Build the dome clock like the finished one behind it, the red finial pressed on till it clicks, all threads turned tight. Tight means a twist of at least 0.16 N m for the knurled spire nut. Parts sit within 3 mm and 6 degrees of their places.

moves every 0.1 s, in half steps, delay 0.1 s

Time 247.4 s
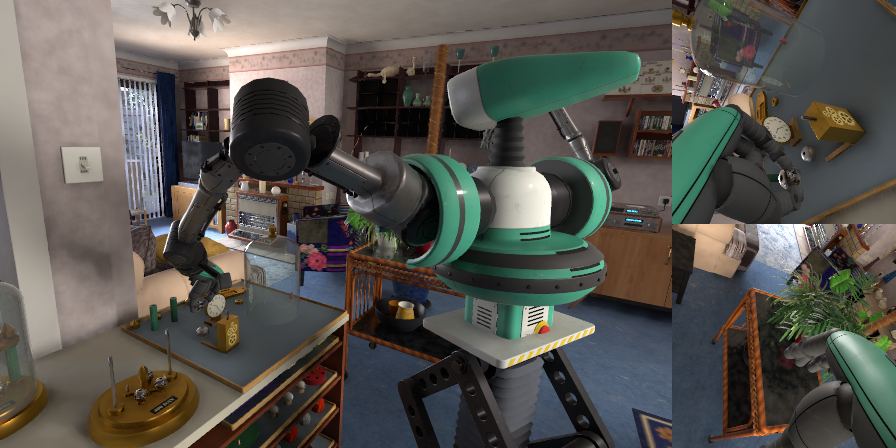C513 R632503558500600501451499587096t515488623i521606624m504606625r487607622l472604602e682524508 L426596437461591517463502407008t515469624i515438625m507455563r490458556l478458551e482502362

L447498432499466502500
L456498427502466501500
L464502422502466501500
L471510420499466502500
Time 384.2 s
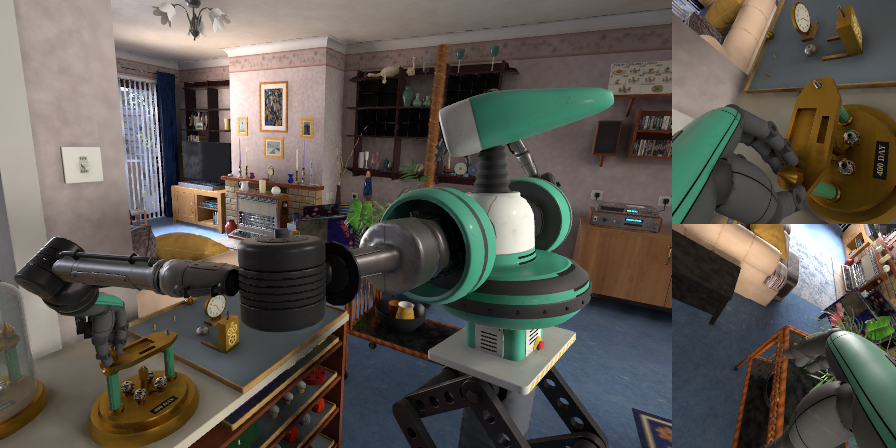C513 R598515567500600500431500573096t515488623i521606624m504606625r487607622l472604602e659537532 L407597389499600501517501401018t518471624i523438624m506438625r490460561l479460554e488542342

Li500499500
hold
L499500502498470499500t499499499
L499498502498426499500
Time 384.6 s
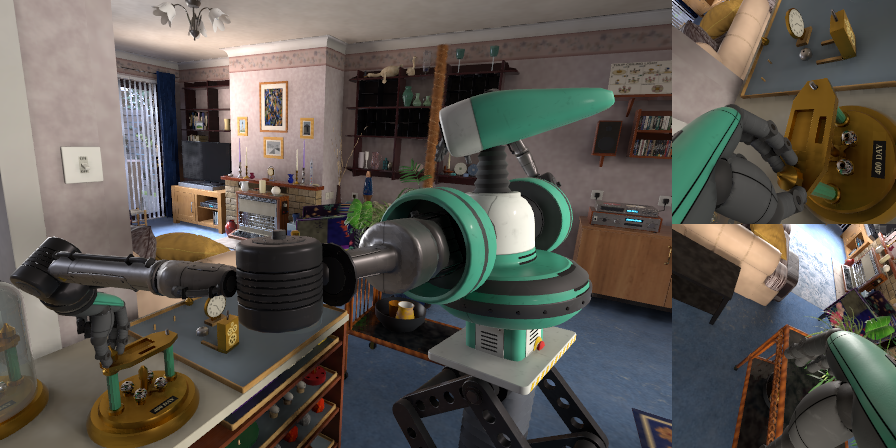C513 R598515567500600500431500573096t515488623i521606624m504606625r487607622l472604602e659537532 L407597389500600501518501402021t517472624i523437625m506436625r490460561l479460555e487542343

L500496500500406500500
L502494501502410501500
L500496500500418500500
L497498501500422500500
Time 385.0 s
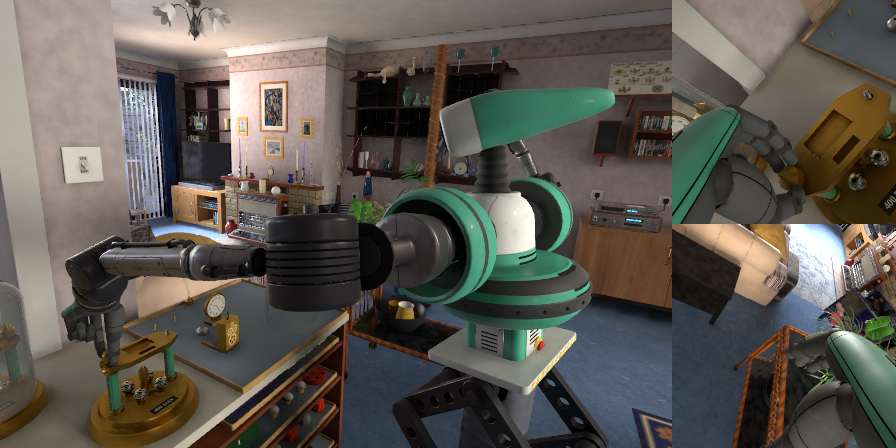C513 R598515566500600500431500573096t515488623i521606624m504606625r487607622l472604602e659537532 L407596389500600500574500433021t516472623i523437624m506436625r490460561l479460555e497534336

L497500501500424500500
L500500500502426501500
L500500500500418500500e488500508
L500500500500408500500
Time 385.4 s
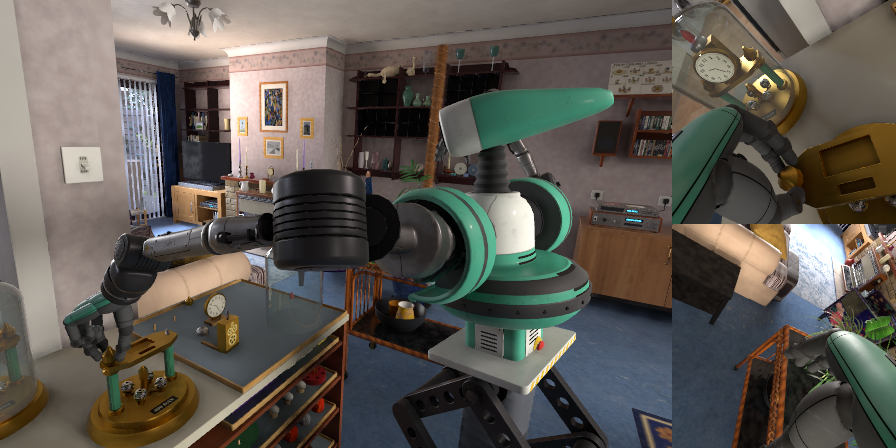C513 R598515567500600500431500573096t515488623i521606624m504606625r487607622l472604602e659537532 L407596389501600501598499482021t516472623i523437624m506436625r490460561l479460555e498525337

L498498499499400502500t499498501i500502501m500503500r500500505l500501505
L499502497499392502500
L501502498500438500500t499498501i500503500m500503500
L501502498498526499500t500498500i500501500m500501500
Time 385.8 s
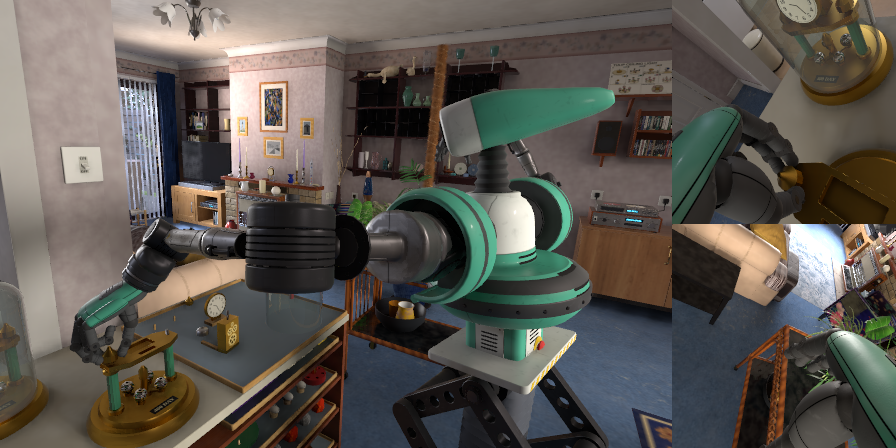C513 R598515567500600500431500573096t515488623i521606624m504606625r487607622l472604602e659537532 L407597389499600501586500551018t515471624i523438625m506437626r490460566l478461559e490532342

L501500498498584499500t500492498i500503499m500504498r500500498l501499499e542458474
L503498497501596498500t501486496i499505498m500506497r500500497l501499497
L501498498501594498500t500485495i499505498m500507497r500500497
L497496497502586501500i499507498m499509497r500500497l501500497
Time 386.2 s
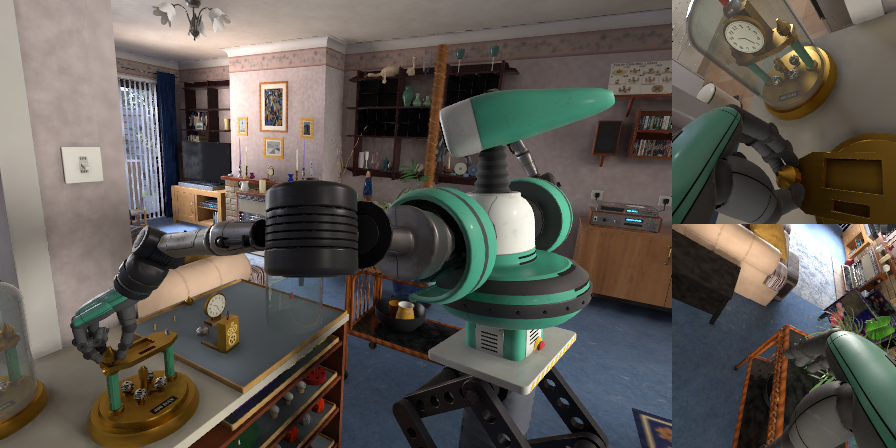C513 R598515567500600500431500573096t515488623i521606624m504606625r487607622l472604602e659537532 L407597389501600500600499498014t517468624i523439625m506438625r490460564l479460557e496527338

L496494499502578501500t499487496r500500497
L496494499502576501500r500500497l500500498
L498496499502578501500t498486496m500507497r500500497l500500498e490550494
L498498499502582501500
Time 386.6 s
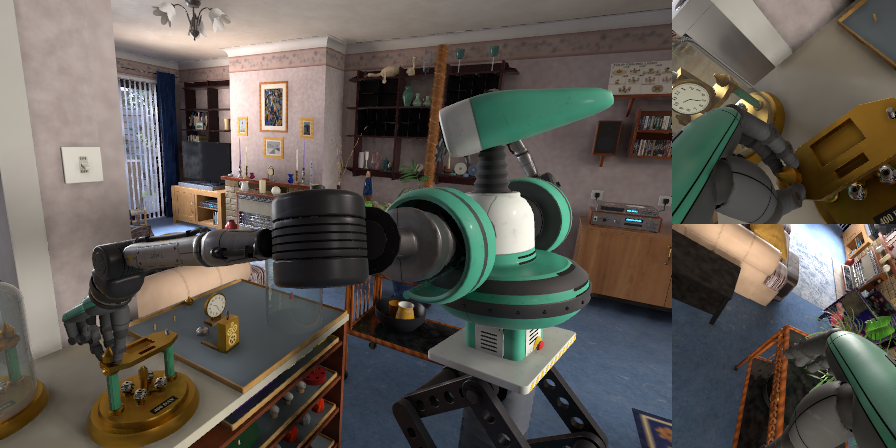C513 R598515567500600500431500573096t515488623i521606624m504606625r487607622l472604602e659537532 L407597389501600500582499443014t518469624i523441625m506440625r491460560l479460555e498529336

L498498499502588501500t499492498i500503499m500504499r500500499
L498500499502598501500t500499500i500501500m500501500r500500501l500500501
L498500499502572501500t500501500i500499500m500499500
L497498501502490501500t499502500i500499500m500498500
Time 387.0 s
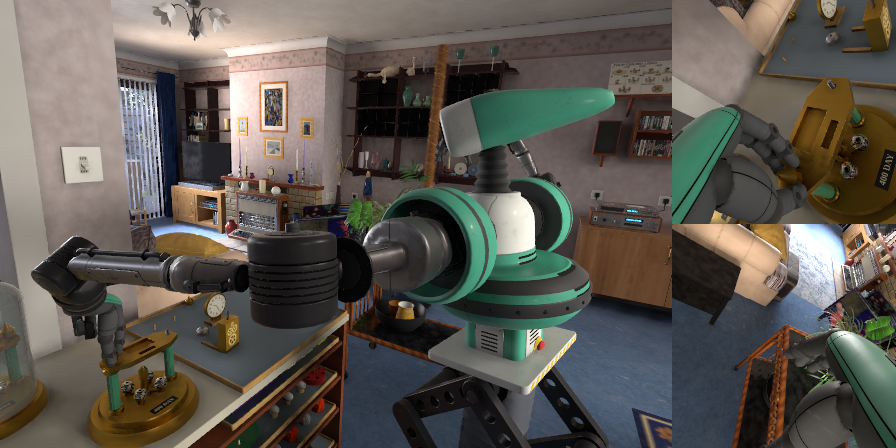C513 R598515567500600500431500573096t515488623i521606624m504606625r487607622l472604602e659537532 L407597389500600500530500405016t519470625i524440625m506439625r491460560l479460554e491539339

L499498502500424500500t498502500i500498500m500497500
L502496501500410500500t499501500i500497500m500497500
L500494500502416501500t500502500
L498496499502422501500t500500499i500498500m500498500r500500501
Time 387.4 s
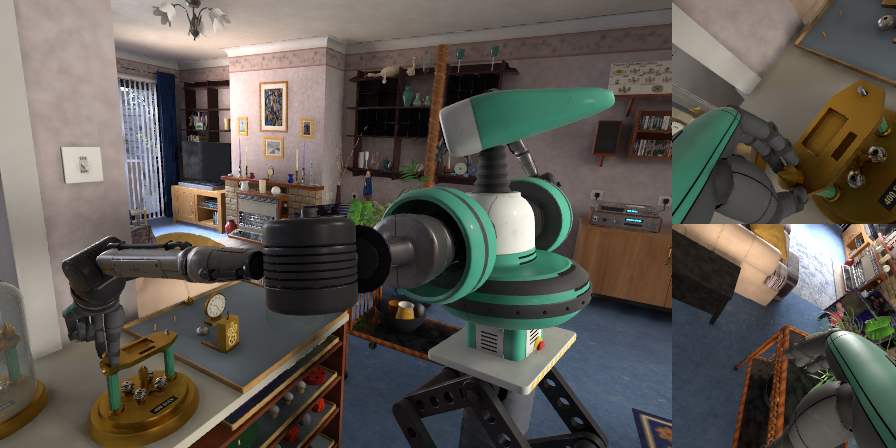C513 R598515566500600500431500573096t515488623i521606624m504606625r487607622l472604602e659537532 L407596389500600500571500429021t518473625i524437625m506436625r491460560l479460554e496535336

L497498501502424501500t499500500i500498500m500498500r500500502l500500502
L497500501502424501500t498500500i500498500m500498500r500499503l500501502
L500500500501420498500i500498500r499499503l501501503e490494509
L501500498500412500500r499500502l500500502
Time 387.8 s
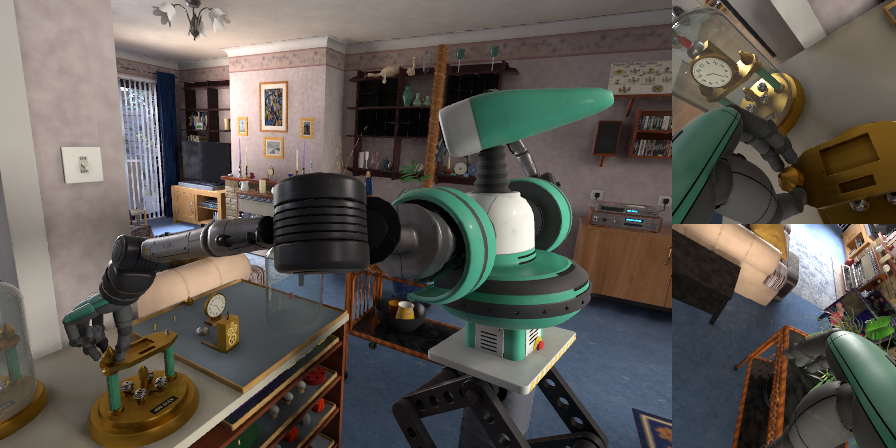C513 R598515567500600500431500573096t515488623i521606624m504606625r487607622l472604602e659537532 L407596389500600501598500478024t516473624i524435625m506434625r491460563l479461556e498525337

L499500497499402502500t499496500i500503500m500504500r500500503l500500503
L498502499500394500500t499495500i500504500m500505500
L500502500500416500500t499495500i500504500m500505500
L501502498498498499500t500498499i500499500m500500499e501508496
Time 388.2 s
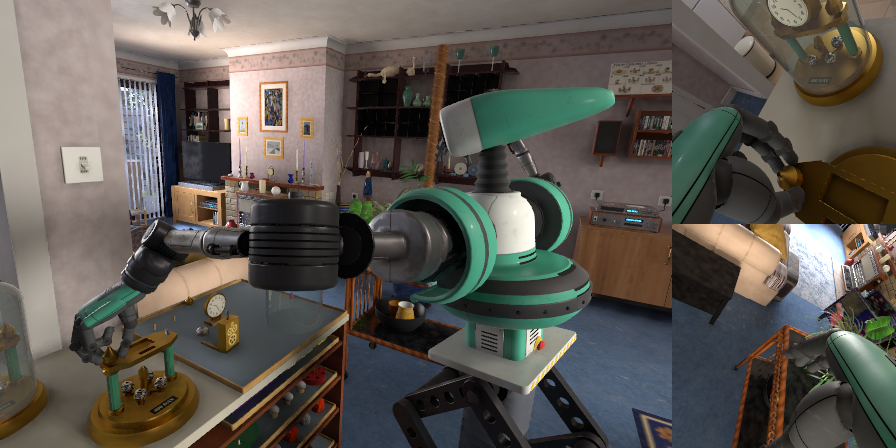C513 R598515567500600500431500573096t515488623i521606624m504606625r487607622l472604602e659537532 L407596389500600502588500548018t515470625i524437625m506437625r490460566l479461560e491531341

L501500498498572499500t501493498i499501499m500503498r500500498l500499498
L501498496500598500500t501487495i499504498m500505497r500500497l501500497
L501498496501596498500t500485496i499506499m500506498l501499497
L497496497500588500500i500505499r500500497l501499497
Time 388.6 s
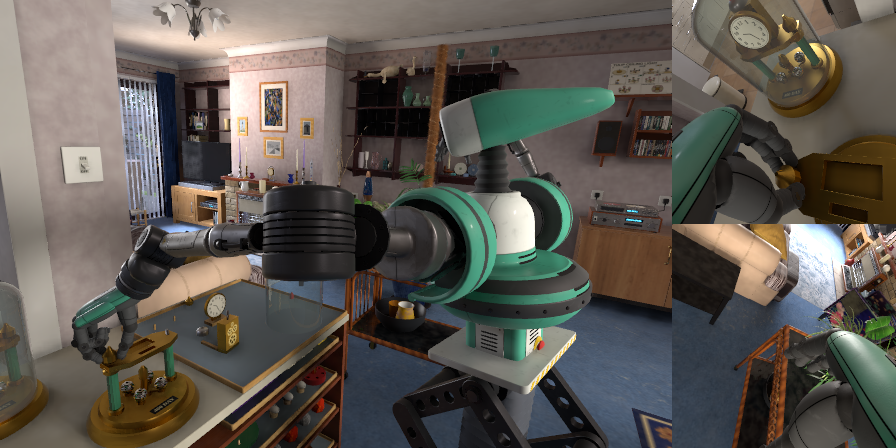C513 R598515567500600500431500573096t515488623i521606624m504606625r487607622l472604602e659537532 L407597390500600500600500503015t518467624i523438624m506438624r491460564l479461557e495528338

L494494498502580501500t498488496m500507497r500500497
L494494498502576501500l500500498
L496496499502576501500m500506498r499500497l500500498e495546492
L496496499502578501500l500500498
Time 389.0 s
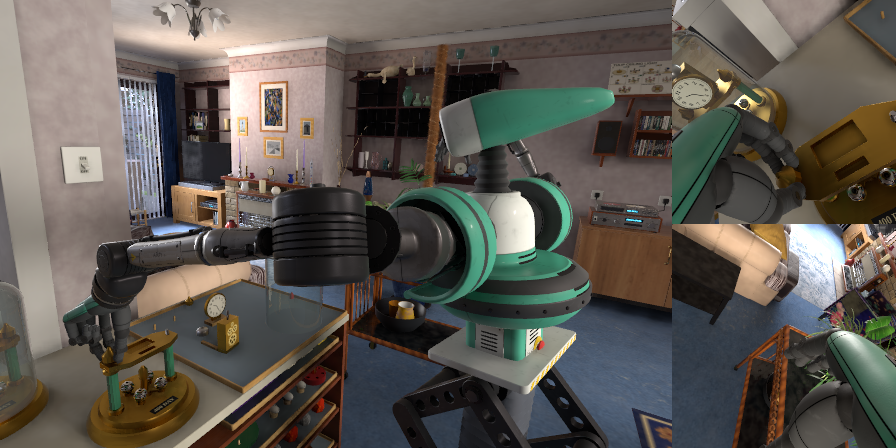C513 R598515567500600500431500573096t515488623i521606624m504606625r487607622l472604602e659537532 L407597389501600500584499446014t518468624i524440624m506439624r491460561l479460554e498528336

L496498499504582501500t498490497i499502499m500504498r500500498
L498498499504592501500t499497499i500501500m500501499r500500501l500500501
L497498501502592501500t500501500i500499500m500499500
L497498503502526501500t500502500i500499500m500499500r500500502
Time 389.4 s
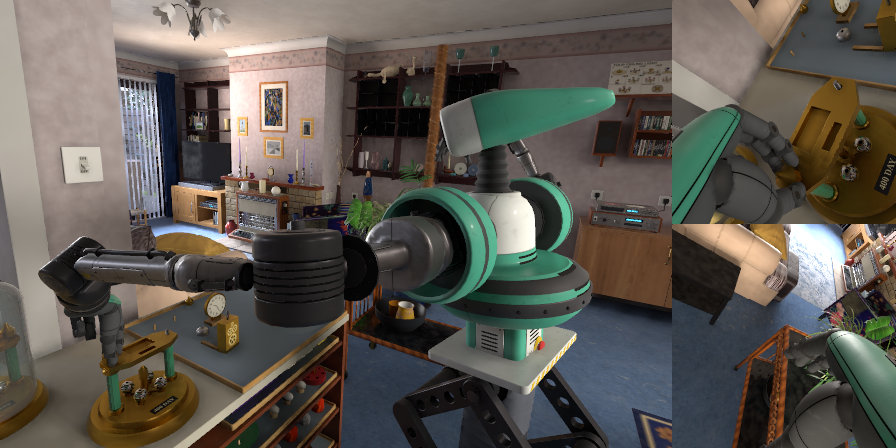C513 R598515567500600500431500573096t515488623i521606624m504606625r487607622l472604602e659537532 L407597389500600500536500407015t518469624i524439625m506438624r490460559l479460554e493538338

L497496503502444501500t499502500i500498500m500498500
L500496500500412500500i500498500m500498500
L500494500500414500500
L498496499500418500500i500499500
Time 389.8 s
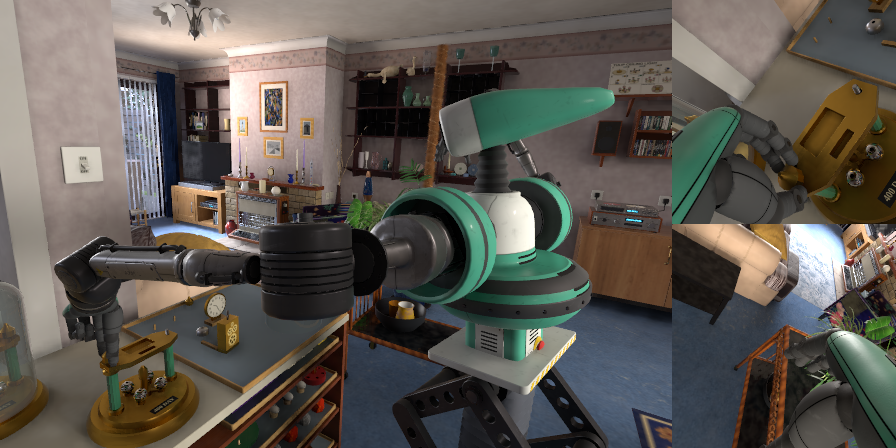C513 R598515566500600500431500573096t515488623i521606624m504606625r487607622l472604602e659537532 L407596389500600500566500425020t518472624i524437625m506436624r490460561l478460554e495536337

L497498501502422501500
L497500501502426501500
L500500500500424500500
L501500498500416500500e485500511
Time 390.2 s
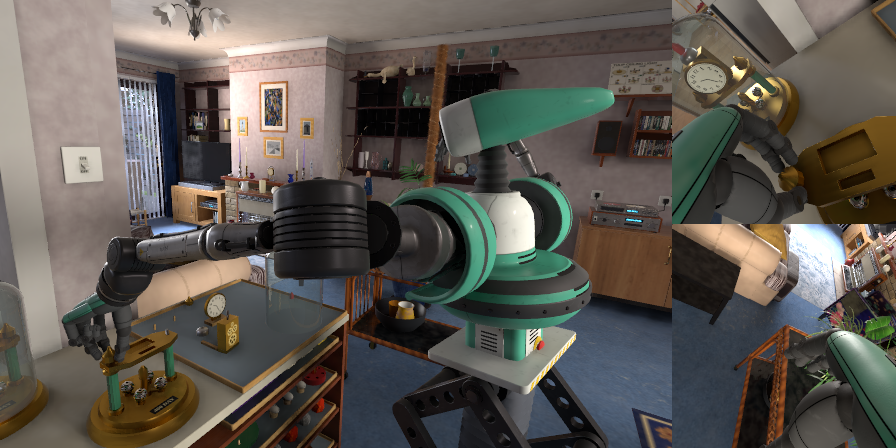C513 R598515567500600500431500573096t515488623i521606624m504606625r487607622l472604602e659537532 L407596389501600501596500472021t518472624i524436625m506436624r490460561l478460554e499527336

L500500500499408502500t497499500i500499501m500499501r500500505l500501504
L498500499499400502500t497496500i500502501m500503501l500501505
L499502497500396500500i500503500
L501502498500456500500t500499500i500501500m500500499
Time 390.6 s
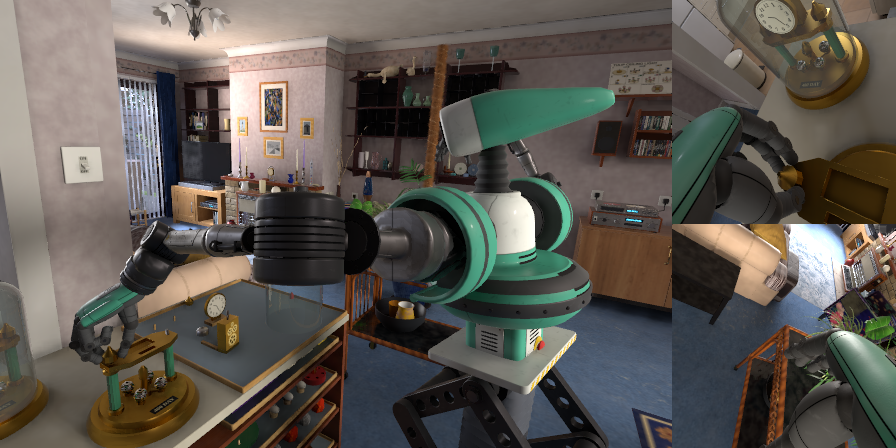C513 R598515567500600500431500573096t515488623i521606624m504606625r487607622l472604602e659537532 L407596389500600501591500540019t515471624i524437626m506437625r490460565l478461559e493530340

L501502498498542499500t501494498i500501499m500501498r500500499l501500500
L501500498499590497500t501489497i499504499m500504498r500500497l501500497
L501498496501596498500t501486496i499505498m500505498
L500496496502592501500m500505498r500500497
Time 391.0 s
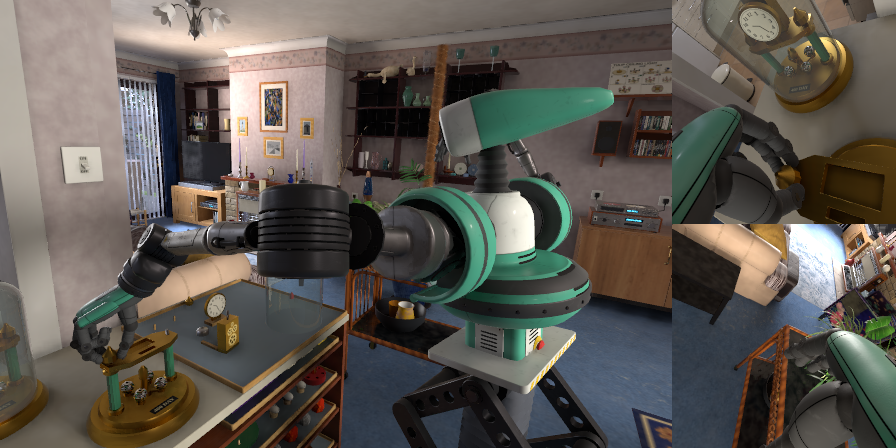C513 R598515567500600500431500573096t515488623i521606624m504606625r487607622l472604602e659537532 L407597390501600500599499511015t517468624i523439625m506437624r490460564l479461557e494528339

L497496497502584501500t499487496i499506498m500507498r500500497l501499498e522504483
L494494498502576501500l501499498
L494494498502576501500r500500497l500499498
L496496499502580501500l500500498
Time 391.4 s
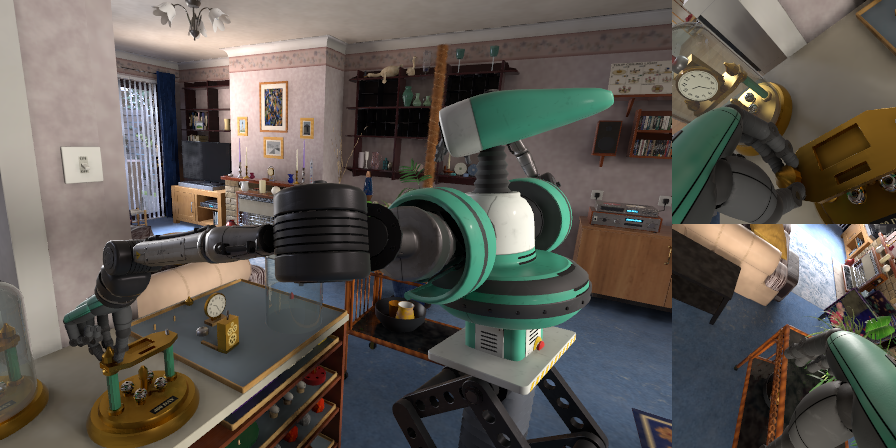C513 R598515567500600500431500573096t515488623i521606624m504606625r487607622l472604602e659537532 L407597389501600500588499453014t518468624i523440624m506438624r490460560l479460555e499527336

L496498499502582501500i499504499l500500498
L497498501502590501500t499494498i500502499m500503499l500500499
L497498501502600501500t500501500i500500499m500499500r500500501l500500501
L497500501504582501500i500499500
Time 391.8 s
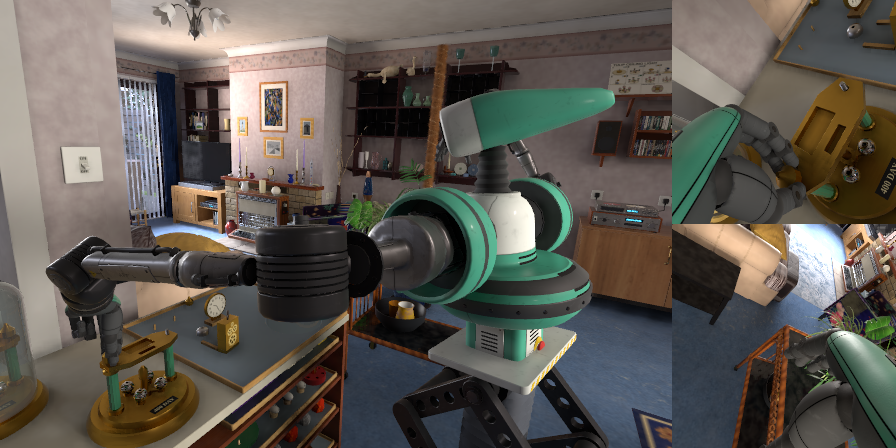C513 R598515567500600500431500573096t515488623i521606624m504606625r487607622l472604602e659537532 L407597389500600500542500409015t518469624i524439624m506438625r491460559l479460553e494537338

L497498501504542500500t499501500i500498500m500498500
L499498502t498501500i500498500m500497500
Lt499501500i500498500
L501498503500500500500
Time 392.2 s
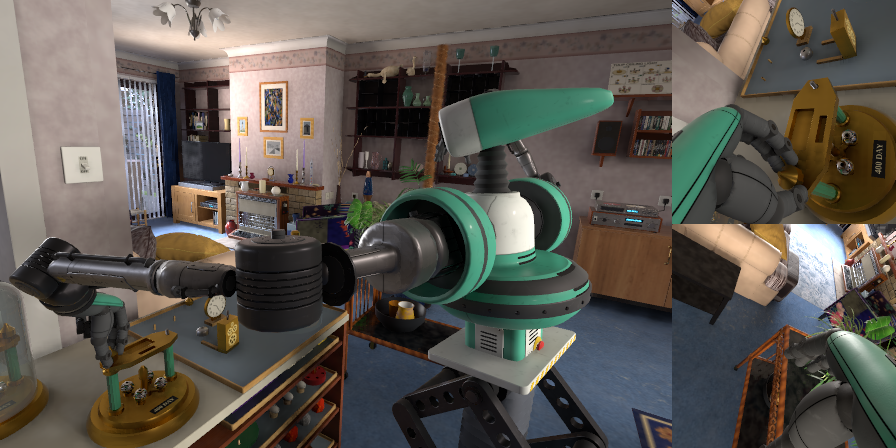C513 R598515567500600500431500573096t515488623i521606624m504606625r487607622l472604602e659537532 L407597389500600501516501401021t518472624i524437624m506436625r491460560l479460554e487542343

Lt499500499
hold
L500500500500476500500
L500498500498430499500
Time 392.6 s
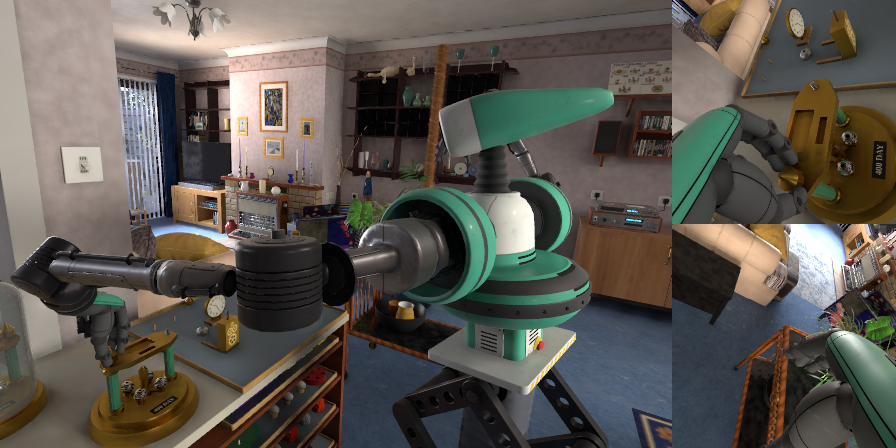C513 R598515567500600500431500573096t515488623i521606624m504606625r487607622l472604602e659537532 L407597389500600501518501402023t518473624i524436624m506435625r491460560l479460554e487542343

L500496500498406499500t500498500
L500494500500410500500e543458472
L498496499501418503500r500500501l501500501
L497498501501422503500t500500501
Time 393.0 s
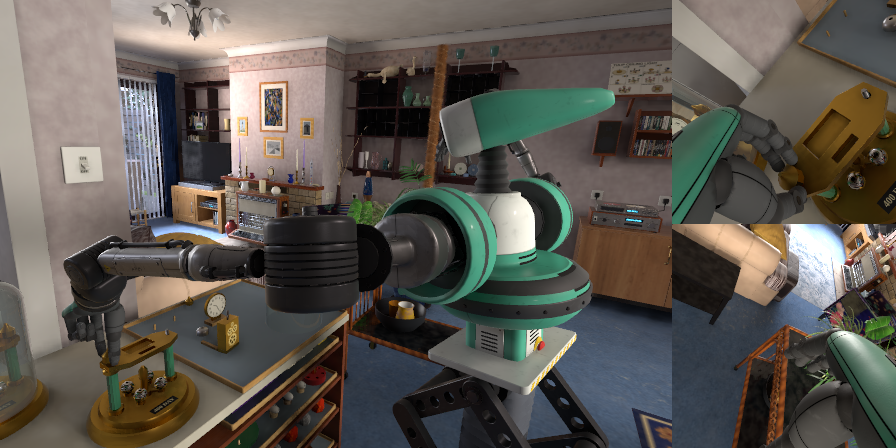C513 R598515567500600500431500573096t515488623i521606624m504606625r487607622l472604602e659537532 L407596389500600500573500431022t518472624i524436624m506435625r491460560l479460554e496534336

L499498502502424501500
L500498500501424498500
L500500500500418500500t500499499e487496510
L498502499500410500500t499500499i500499500r500500502l500500501
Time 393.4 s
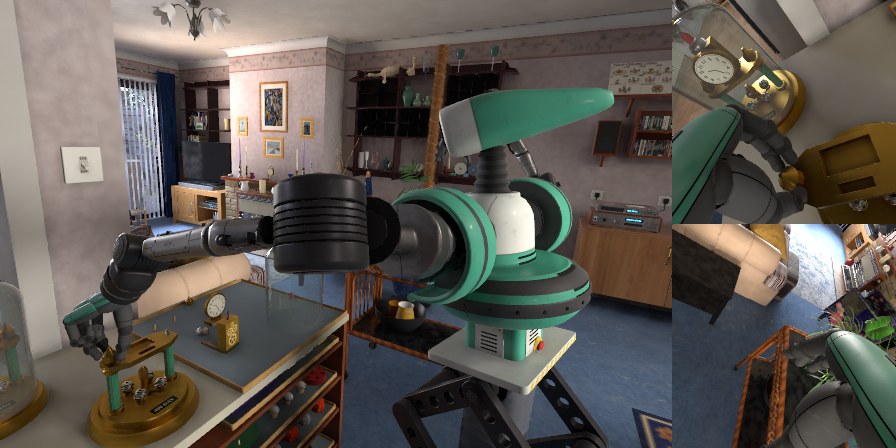C513 R598515567500600500431500573096t515488623i521606624m504606625r487607622l472604602e659537532 L407596389501600500598499482022t517472625i524436624m506435625r491460561l479460555e498525337

L498500499499402502500t498495500i500502501m500504501r499500505l500501505
L501502498500394500500t498496500i500502501
L501502498500430500500t499501500i500503500m500504500
L501502498498516499500t500497499i500500499m500501499
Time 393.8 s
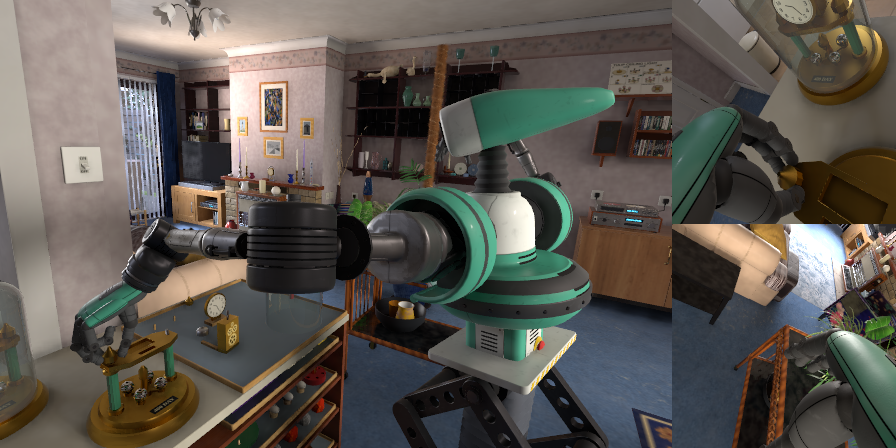C513 R598515567500600500431500573096t515488623i521606624m504606625r487607622l472604602e659537532 L407596389500600502587500550018t515470625i524437625m506437626r490460565l479461559e491532341

L501500498498580499500t501491498i499502499m500504498r500499498l500500498e542456474
L501496496500598500500t501484496i499504499m500506498r500500497
L500496496503594499500t499485495i499505498m499506497l501500497
L497496497502586501500t498485495i499506498m499508496r500500497l501499497
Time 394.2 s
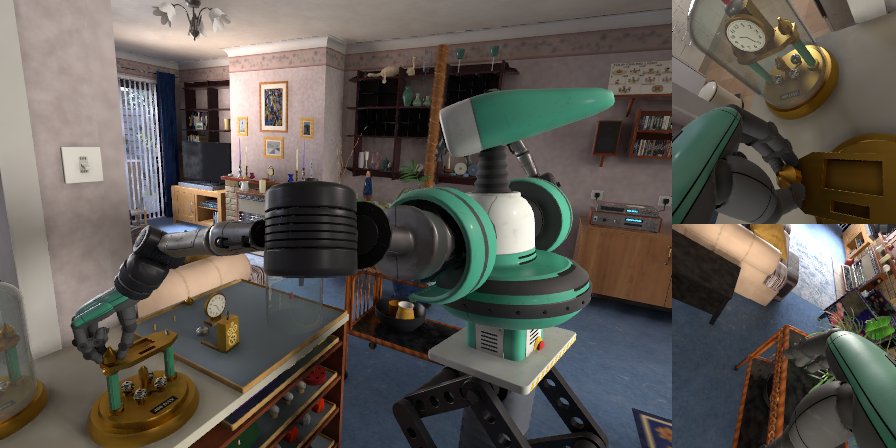C513 R598515567500600500431500573096t515488623i521606624m504606625r487607622l472604602e659537532 L407597389501600500600499499015t517468624i523438625m507438625r490460564l479461558e496527338

L496496499501578503500t498486496r500500497
L494494498502576501500m500508497r500500497l500500498e500534489
L496494499502578501500m500507498r500499497l500500498
L496496499502582501500
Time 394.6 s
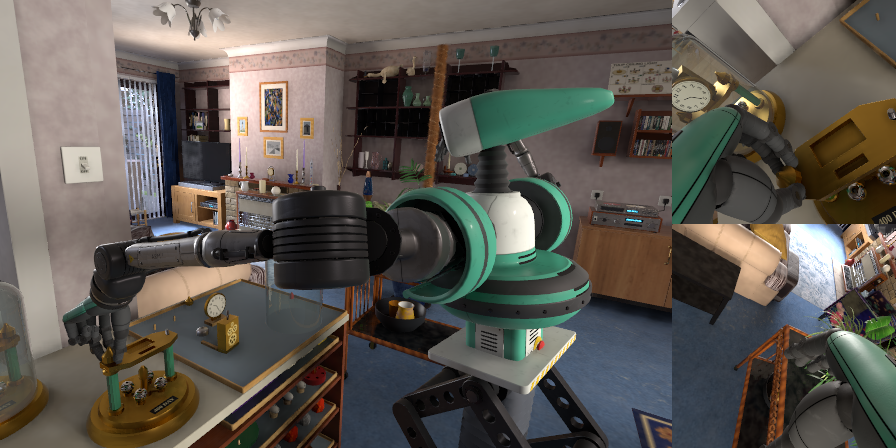C513 R598515567500600500431500573096t515488623i521606624m504606625r487607622l472604602e659537532 L407597389501600500583499444015t517469624i523439624m506439625r490460560l479460555e498529336

L497498501502588501500t498491497i500503499m500504498r500500499
L497498501502596501500t500499500i500501500m500501500r500501501l500500501
L497498501504578501500t500501500i500499500m500499500
L497498501502500501500t500501500i500498500m500499500r500500501
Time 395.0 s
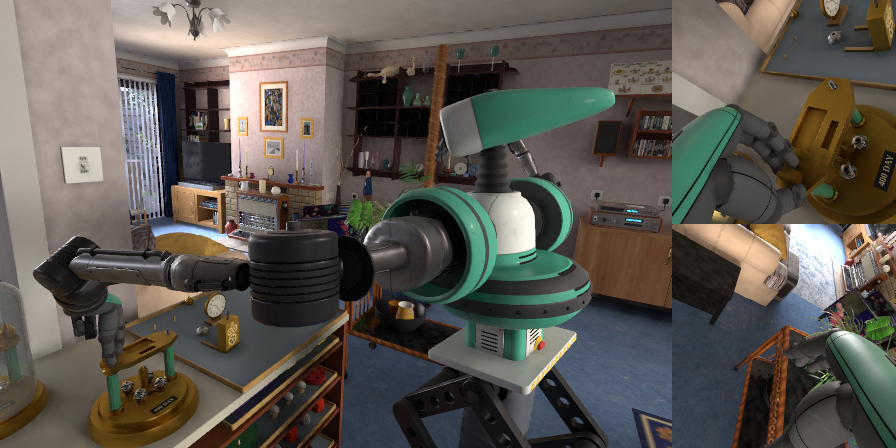C513 R598515567500600500431500573096t515488623i521606624m504606625r487607622l472604602e659537532 L407597389500600500532500405016t518470625i523439624m506438625r490460559l478460554e492539339

L497498501500428500500t499501500i500498500m500497500
L500496500500410500500t498501500i500497500e545462468
L500494500502416501500i500499500
L497496501502420501500m500499500r500500501l501500501
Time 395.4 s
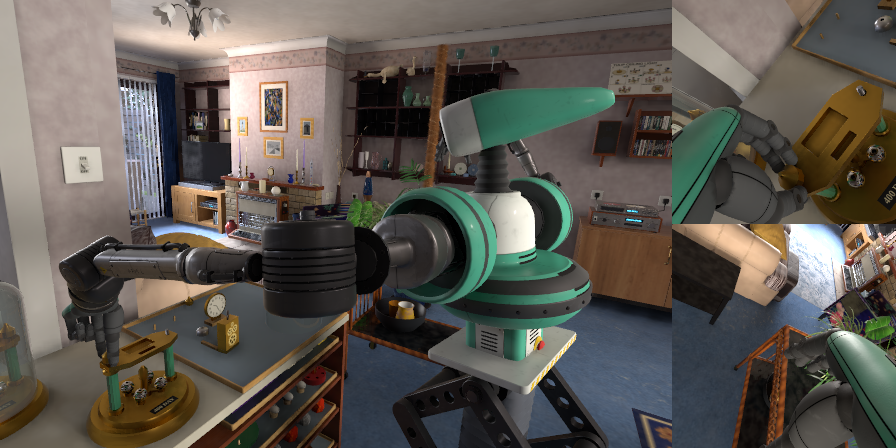C513 R598515566500600500431500573096t515488623i521606624m504606625r487607622l472604602e659537532 L407596389500600500569500428021t518472625i523436624m506436625r490460560l478460555e496535336

L497498501500424500500t499501500i500499501m500498500r500500502l500500502e510450506
L498500499500426500500
L500500500500422500500t499500499i500499500r500500502l500500502
L500500500502414501500r500500502e480508514
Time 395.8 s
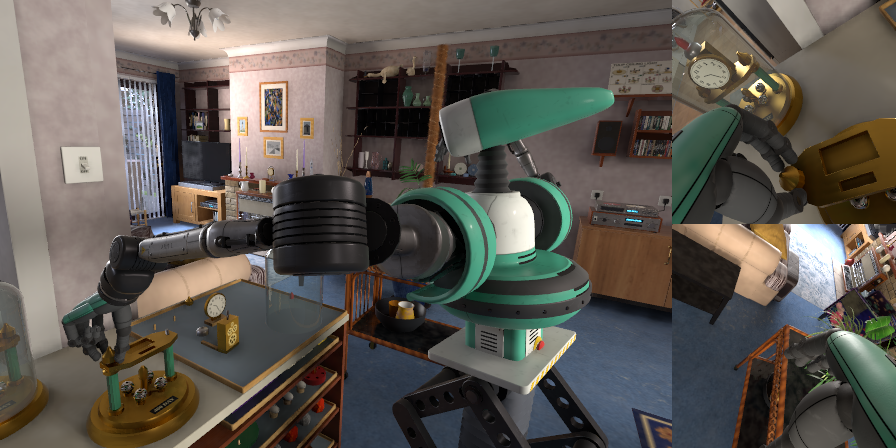C513 R598515567500600500431500573096t515488623i521606624m504606625r487607622l472604602e659537532 L407596389501600500597499477024t517473625i523435625m506434625r490460562l478460556e498526337

L500500500501406503500t499495500i500502500m500503500r500500504l501501503
L500500500499398502500i500503500m500505500
L501502498498406499500t499495500i500503500
L501502498498480499500t500497499i500499500m500500499
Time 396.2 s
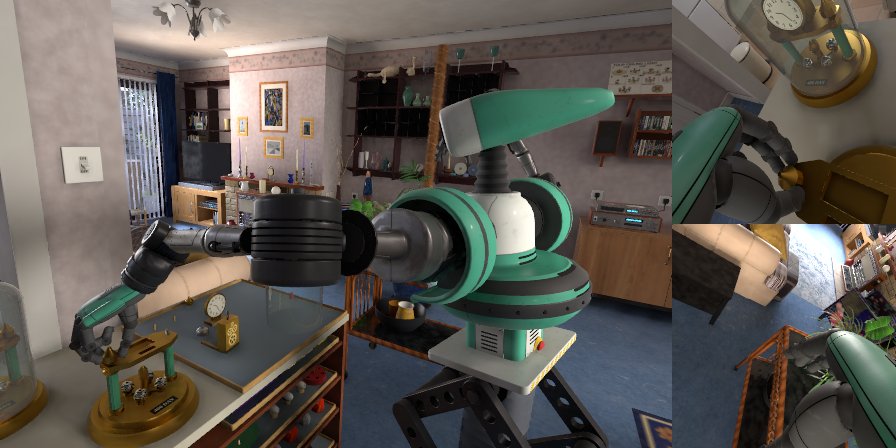C513 R598515567500600500431500573096t515488623i521606624m504606625r487607622l472604602e659537532 L407596389499600501589500545019t515470625i523437625m506437625r490460566l479461560e492530341

L499502497501562498500t501492497i500501499m500502498r500500499l500499499
L501498496501596498500t501487496i500504499m500505498r500500497l501500497
L502496494500596500500t500485495i499506498m500506498l501500497
L497496497500588500500m500507498r500500497l501500497e526490482
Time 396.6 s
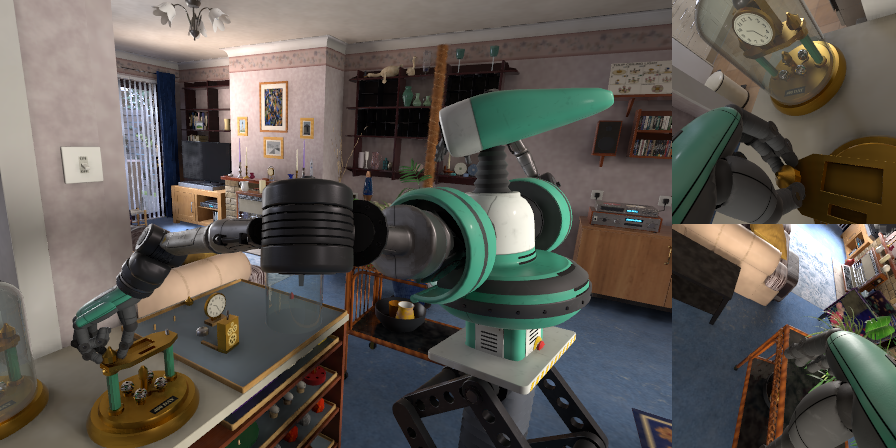C513 R598515567500600500431500573096t515488623i521606624m504606625r487607622l472604602e659537532 L407597390501600500600499506015t518467624i523439624m506437625r490460564l479461558e495527339

L494496498502580501500t498488496i499505499m500508497r500500497l500500497
L494494498502576501500t497487496r500500497
L495496496502578501500r500500497l500500498e495548490
L496498499502580501500i500503499r500500497l500499498
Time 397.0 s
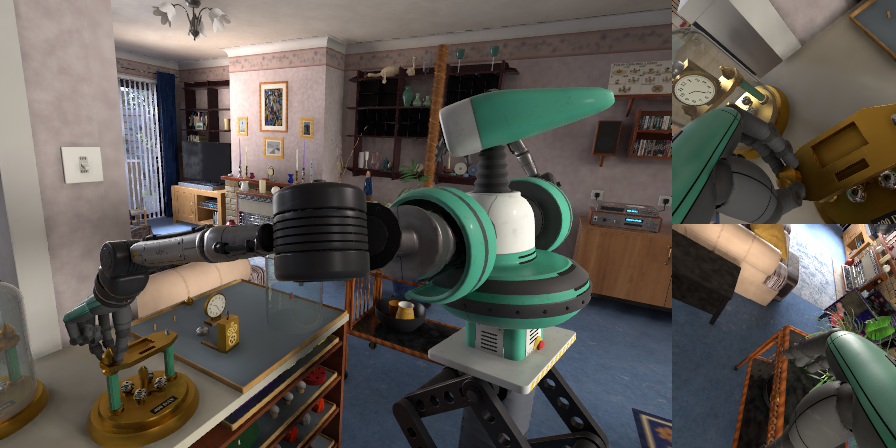C513 R598515567500600500431500573096t515488623i521606624m504606625r487607622l472604602e659537532 L407597389501600500586499449014t518468624i523440624m506438625r491460560l479461554e498527336

L496498500502584501500t497489497i500502499m500505498
L496498500502594501500t499496499i500501500m500502499r500500501l501500500
L496500500504596501500t500501500i500499500m500499500l500501501
L496498500504534501500t500501500m500499500
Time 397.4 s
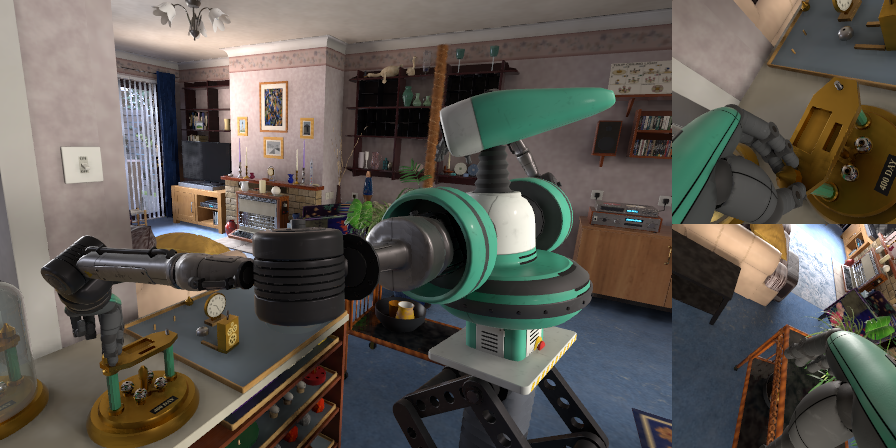C513 R598515566500600500431500573096t515488623i521606624m504606625r487607622l472604602e659537532 L407597389500600500537500407015t519469624i524440625m506438625r491460559l479460553e493538338

L497498503502450501500t499501500i499498500m500498500l500500501
L500496500500410500500t498501499i499497500m500497500
L500494500502410501500i500498500
L498496499502416501500
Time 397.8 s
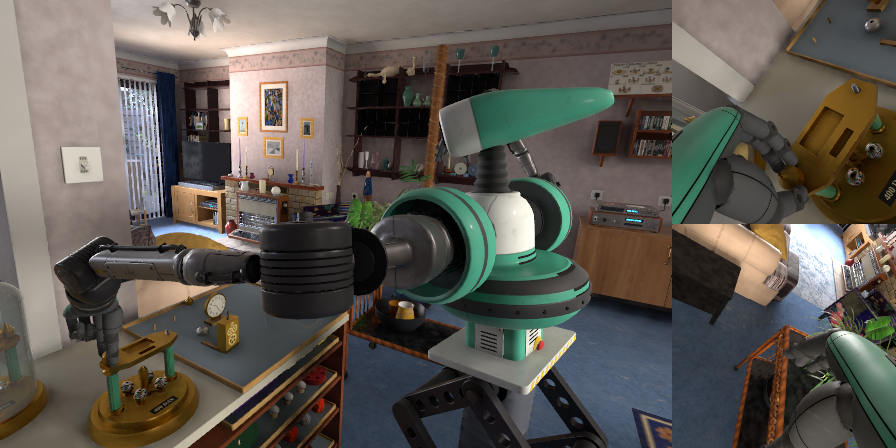C513 R598515566500600500431500573096t515488623i521606624m504606625r487607622l472604602e659537532 L407596389500600500566500424021t518472624i523437624m506435625r491460560l479461554e495536337

L497498501501422498500
L497498501501424498500
L500500500500424500500
L501500498499416502500e486506509
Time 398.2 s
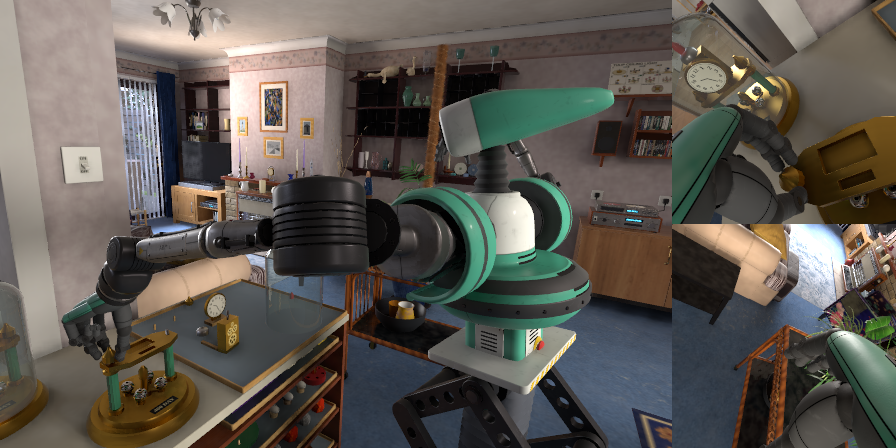C513 R598515567500600500431500573096t515488623i521606624m504606625r487607622l472604602e659537532 L407596389501600500596499473022t518473624i523437624m506434625r491460560l479461554e498526337

L500500500501406503500t497500501i500499501m500500501r499500506l500500505
L498500499501396503500t497497501i500502501m500504501
L499502497500396500500
L500502500500462500500t499495500i500503500m500504500
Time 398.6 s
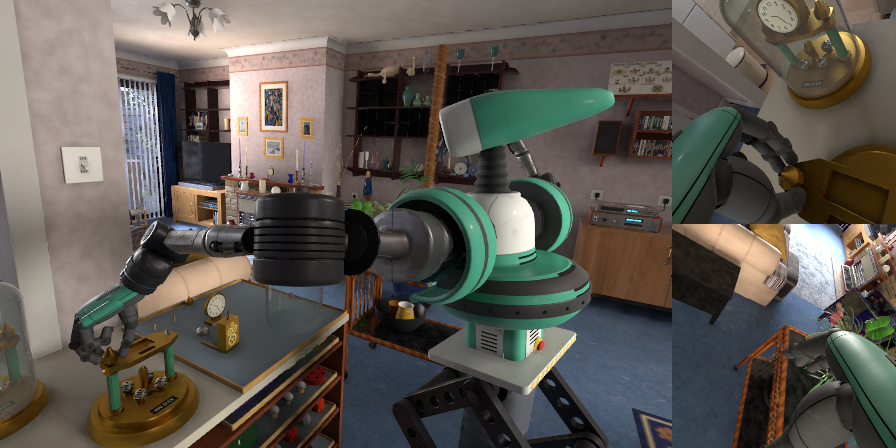C513 R598515567500600500431500573096t515488623i521606624m504606625r487607622l472604602e659537532 L407596389499600501591500542020t515472625i523437626m506436626r490460565l479461559e493530340

L500502500498550499500t500495499m500501499
L501498496499592497500t501490497i500503499m500503498r500499498l501500498
L502498494501596498500t500485495i499505498m500506497r500500497
L499498497502592501500i499506498l501500497e531486480
